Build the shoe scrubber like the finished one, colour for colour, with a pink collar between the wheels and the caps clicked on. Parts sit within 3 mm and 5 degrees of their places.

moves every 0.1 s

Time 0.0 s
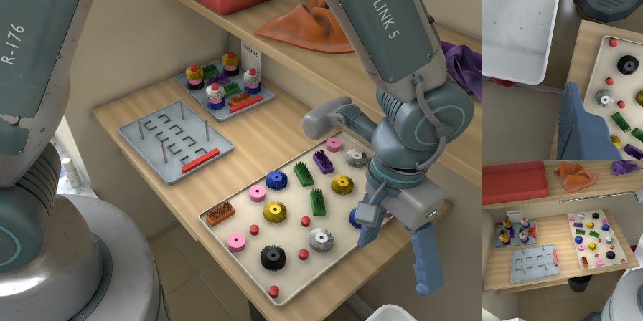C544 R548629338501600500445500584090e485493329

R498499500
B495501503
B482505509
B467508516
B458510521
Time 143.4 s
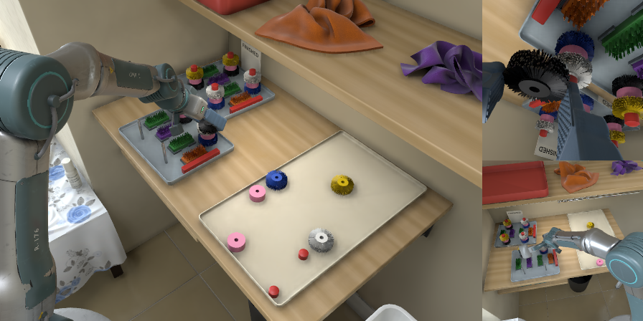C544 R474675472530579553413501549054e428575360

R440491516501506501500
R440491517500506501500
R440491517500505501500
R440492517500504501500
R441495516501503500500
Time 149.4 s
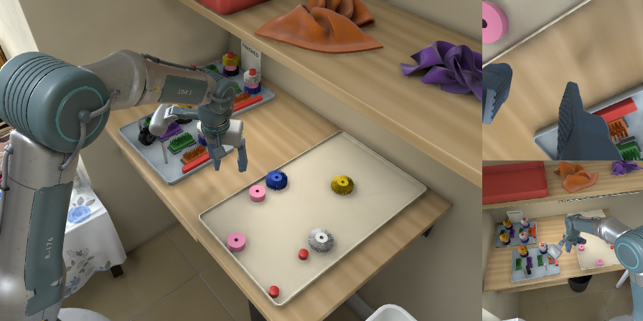C544 R486686437501599514401499516049e442577358

R542510467490492500500
R533508474493495499500
R521504482495497499500
R511501490497498499500
R505500496
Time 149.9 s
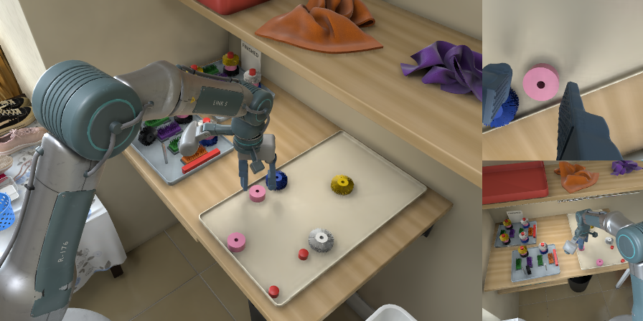C544 R504691423500600501400500504049e450581359

hold
hold
hold
R499499499
hold
R498499499
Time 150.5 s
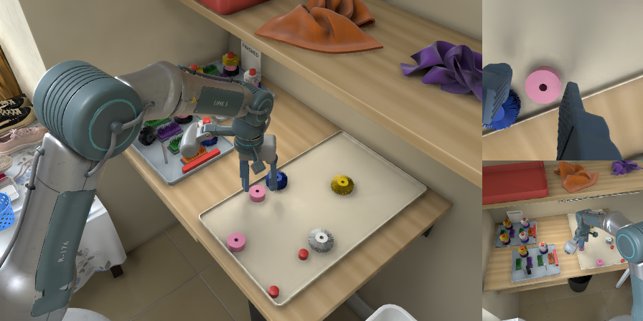C544 R505691423501600501400500504049e450581359

hold
hold
R500499500
hold
R500504499
R499513499
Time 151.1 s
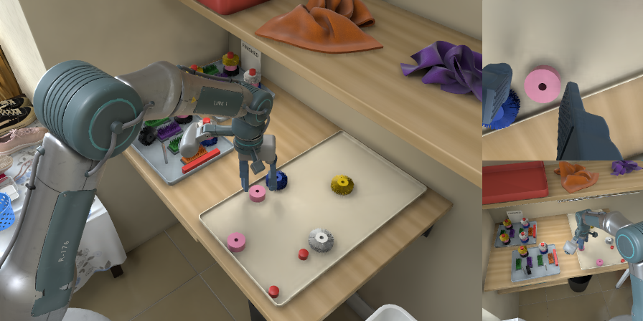C544 R504692423501600501400501504049e450581359

R500519500
R500518500
R501513499
R500508499
R500505499
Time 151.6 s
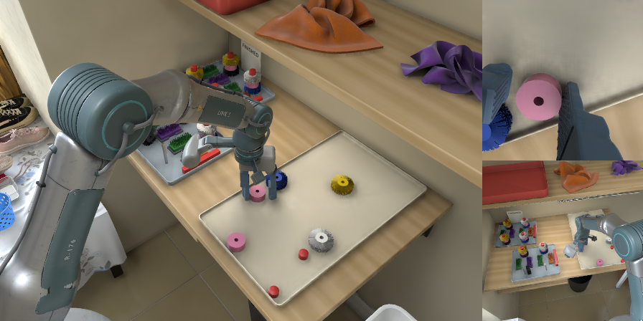C544 R505700423500600501400500504049e453584362

R500502499
hold
R500499499500500500481
hold
hold
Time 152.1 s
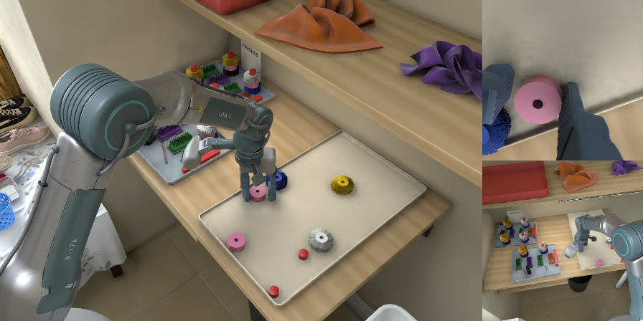C544 R505701423500600500400500504042e453584362

R499498499
hold
hold
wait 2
R500489499
R498478500
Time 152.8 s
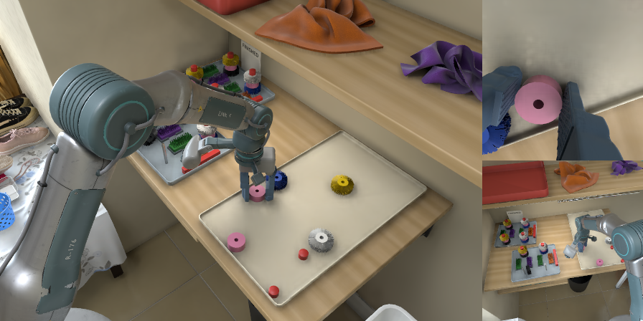C544 R505700423500600500400500504041e453584362

R490463505
R480455513
R466461522500501500500
R454476530500503500500
R448488534500505500500
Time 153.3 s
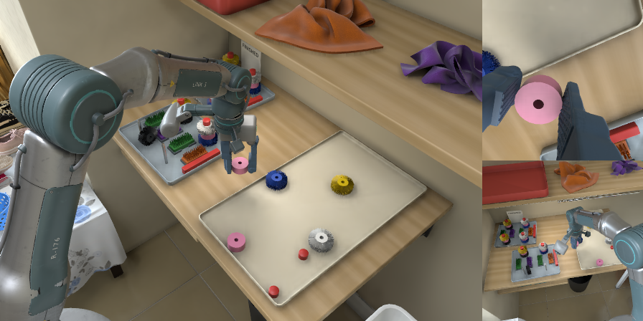C544 R491682432501600501400501507041e442578360

R447494535500506501500
R447497535501506501500
R447497535501507501500
R447497535501507501500
R447497535501507501500
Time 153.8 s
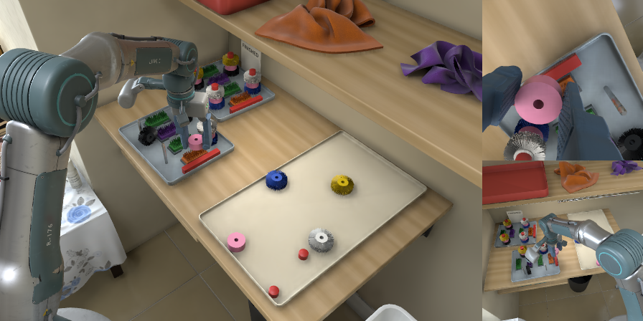C544 R466680450501600500402501518041e432580369

R447498535501507501500
R447497535501507500500
R447497534501507500500
R448497533501506501500
R455497530501505501500
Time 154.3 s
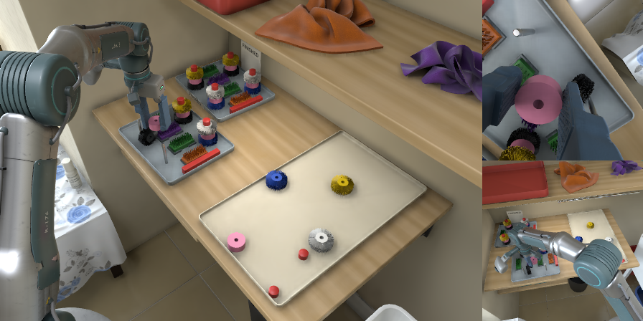C544 R437679470501600500405501531041e422587381

R463497525501504501500
R474498517
R484498509501501501500
R493498503
R498498500500501500500
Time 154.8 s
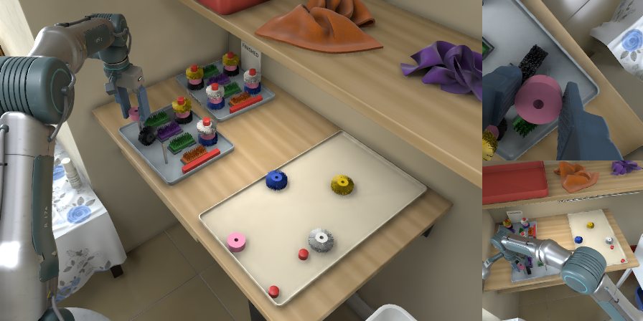C544 R422679480500600501407499535041e417593387

hold
hold
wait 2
R501498498
hold
hold
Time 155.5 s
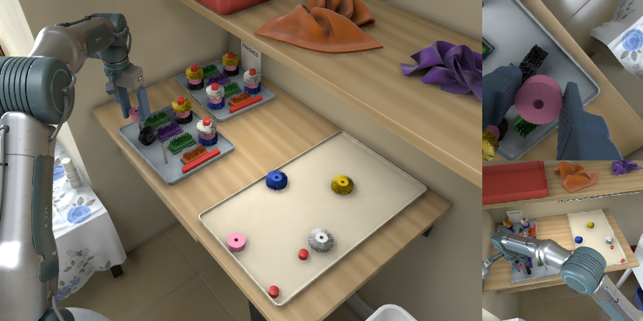C544 R422679480500600501407500536041e417593387

hold
R500502499
R500506499
R500509499
R500510499
R500515498
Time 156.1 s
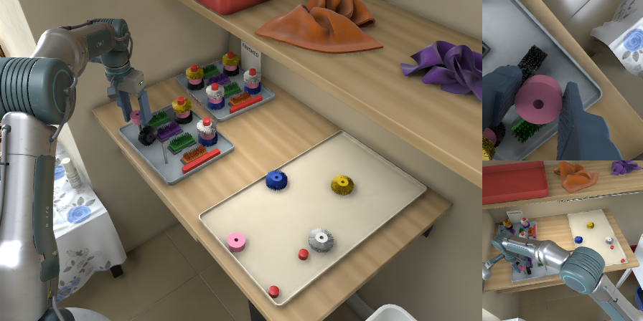C544 R422683481500600501407500536041e417594388

R500520498
R500521499
R500522499500500501500
R501524498
R500524498
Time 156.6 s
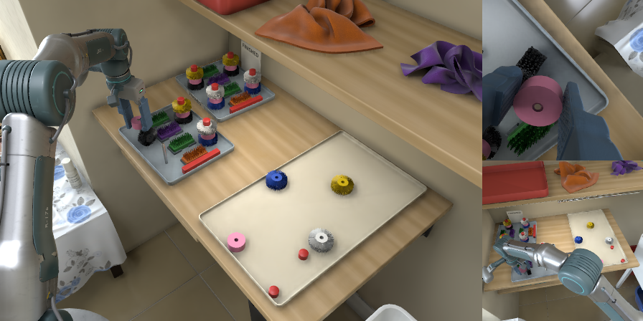C544 R422688481503600501407503537040e416596390

hold
hold
R500514498
R500503498
R500489498
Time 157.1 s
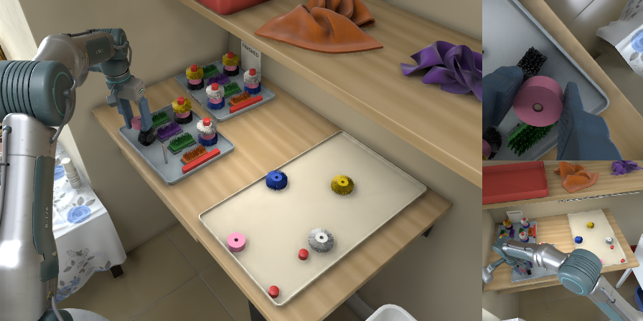C544 R422688481503600500407502536040e416596390

R500476498
R500470498
R500476498
R500488498
R500494499
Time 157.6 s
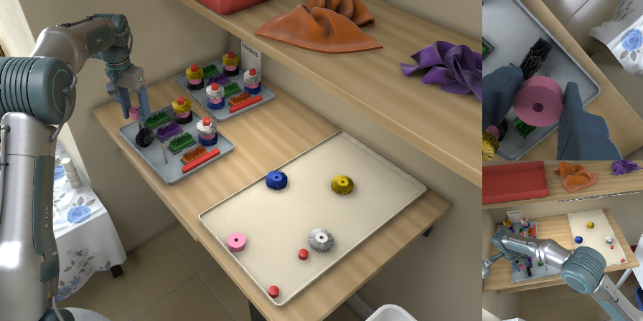C544 R422679481499600501407499536040e417593387

hold
hold
hold
hold
R501489497
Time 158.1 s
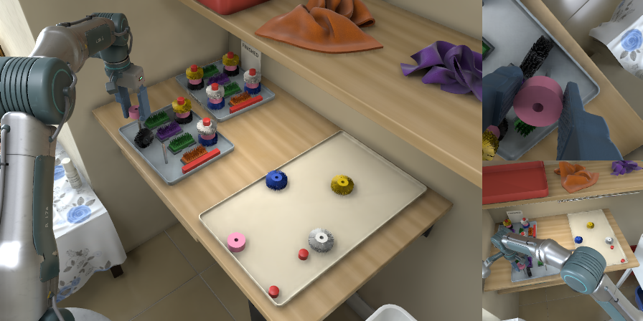C544 R422678481499600501407499536040e417593387

R504481494500499500500
R518481482501498500500
R534489468500498501500
R544499460500498501500
R546509458500498501500
